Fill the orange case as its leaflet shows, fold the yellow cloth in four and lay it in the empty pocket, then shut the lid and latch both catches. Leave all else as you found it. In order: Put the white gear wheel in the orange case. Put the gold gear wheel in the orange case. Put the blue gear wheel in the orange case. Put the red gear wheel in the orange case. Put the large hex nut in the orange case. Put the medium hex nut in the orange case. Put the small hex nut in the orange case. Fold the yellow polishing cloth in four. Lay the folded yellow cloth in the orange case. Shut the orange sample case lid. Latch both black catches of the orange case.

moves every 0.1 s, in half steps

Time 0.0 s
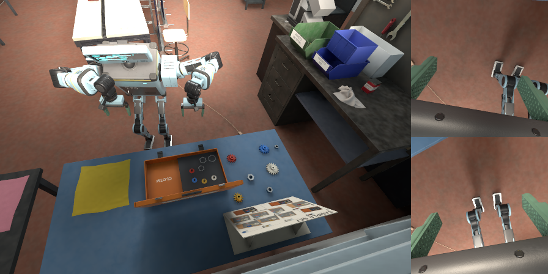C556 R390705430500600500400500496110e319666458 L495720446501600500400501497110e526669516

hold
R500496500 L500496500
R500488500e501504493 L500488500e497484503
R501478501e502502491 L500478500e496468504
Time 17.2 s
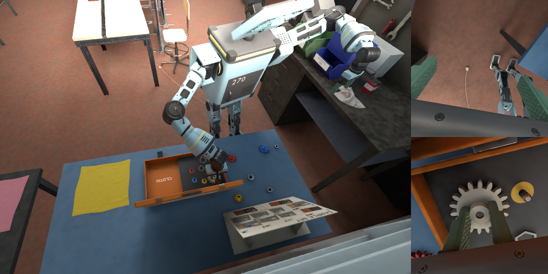C556 R529751355500600499403500477025e473664398 L706667454501600500412500453110e690605530

R500502500500500500511
R500500500
hold
hold
hold
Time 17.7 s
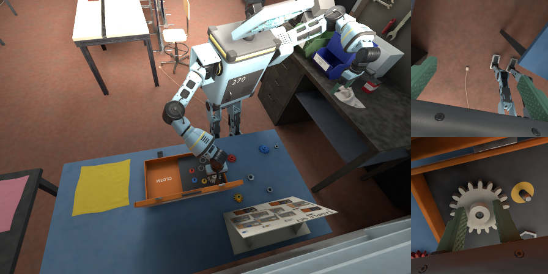C556 R530751355500600499403500477036e473664398 L706667454501600500412501453110e690605530

R501468501
R506438503500504500500
R524438503493516502500
R543456501486526503505
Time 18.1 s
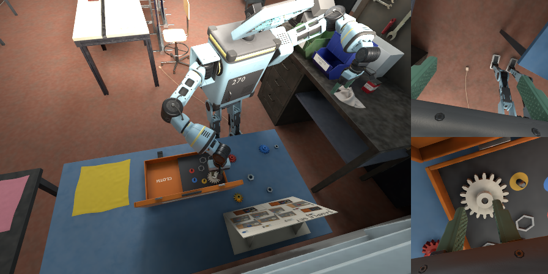C556 R533740356499600496401498485037e472660398 L705667454501600500412501453110e690605530

R553474492483530503500
R557486482483530503504
R559492478483530503500e556496478
R557492474483532503504e563494479
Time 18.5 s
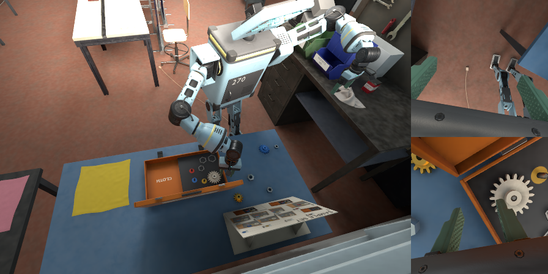C556 R546737352494598484400495509049e481659394 L706667454501600500412501453110e690605530

R557492471480532504500
R557494471480530504505
R555498470483530503500
R552498467483530503504
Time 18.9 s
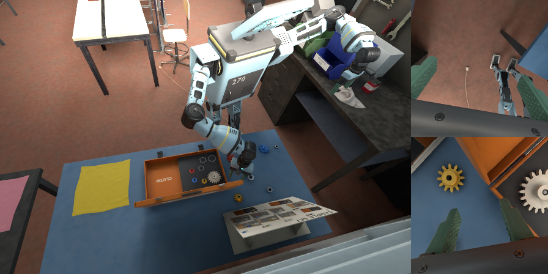C556 R558736345485595474406495533058e497660390 L706667454501600500412501453110e690604530

R547502464483530503500
R539508460482530505500
R526518451480530504500
R511530444482530502503
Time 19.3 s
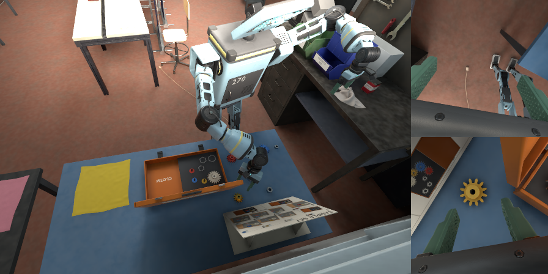C556 R565738335475591466416498555061e513663390 L706667454501600500412501453110e690604530

R494536445487524502500
R483536454490514502500
R483522474
hold
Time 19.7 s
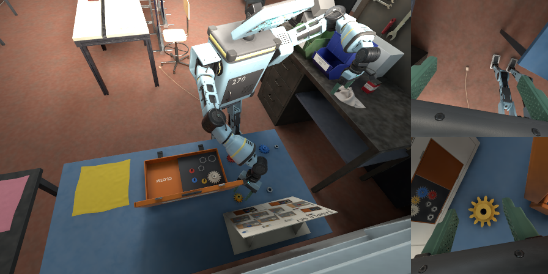C556 R563745327471588463422500563061e522669391 L706667454501600500412501453110e690605530

R499500499500500500500
hold
hold
R499526499500500500488
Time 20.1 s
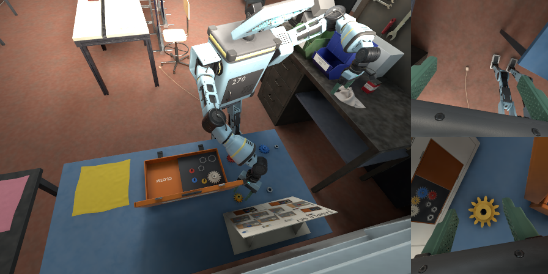C556 R563745327471588463422500563061e522669391 L706667454501600500412500453110e690604530

R497550500500500500487
R499554501
R501540499
R500522500
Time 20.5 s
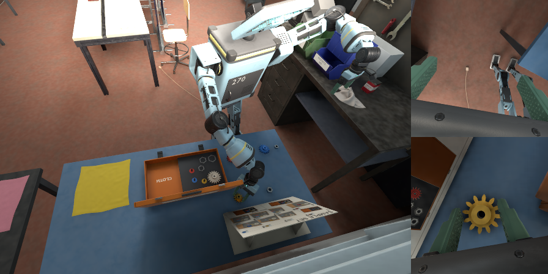C556 R563756327470588464422500563048e526675394 L706667454501600500412501453110e690604530

hold
hold
R500502500500500500467
hold
hold
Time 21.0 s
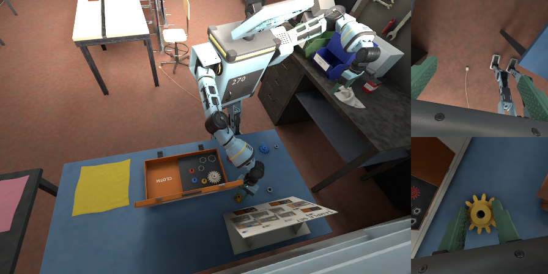C556 R563756327471588464422500563027e526675394 L706667454501600500412500453110e690604530

hold
hold
hold
R500464503
R502432507
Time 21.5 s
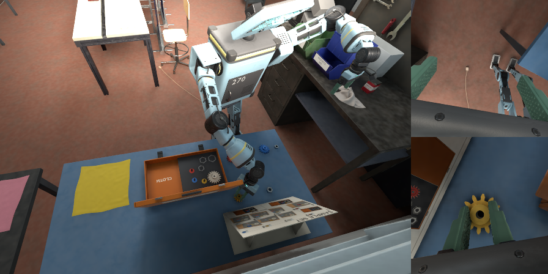C556 R563753327470588464422500563025e525674393 L706668454501600500412501453110e690605530

R511422532
R520432567500502500500
R519440586500504500500
R508448592500506500500
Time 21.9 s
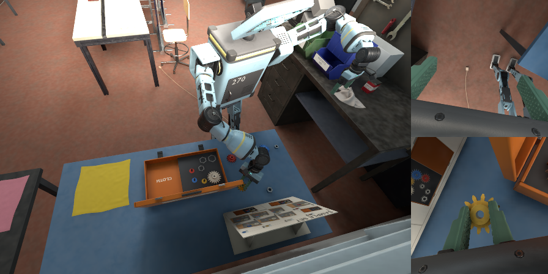C556 R566738340471588464423500563025e515664390 L706667454501600500412500453110e690604530

R469460578500506500500
R427470555500508500500
R401484531501510501500
R391494511501510501500
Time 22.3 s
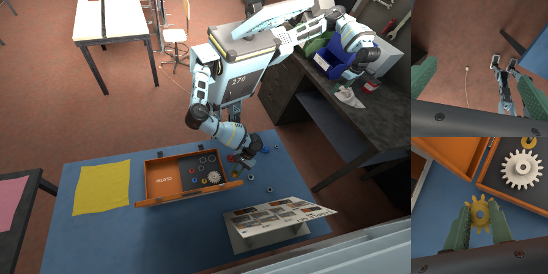C556 R553731352468588465426500567025e499659390 L706667454501600500412500453110e690605530

R388502500500508500500
R388506494500508500500
R392516490501508501500
R399528488501508501500
